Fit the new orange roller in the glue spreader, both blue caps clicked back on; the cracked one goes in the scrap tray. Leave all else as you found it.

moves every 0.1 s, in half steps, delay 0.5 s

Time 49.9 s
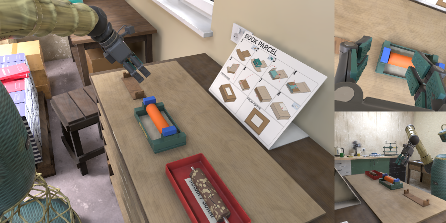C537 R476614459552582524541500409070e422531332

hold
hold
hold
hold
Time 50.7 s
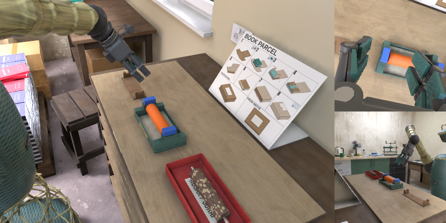C537 R476614459552582524541500409070e422531332

done
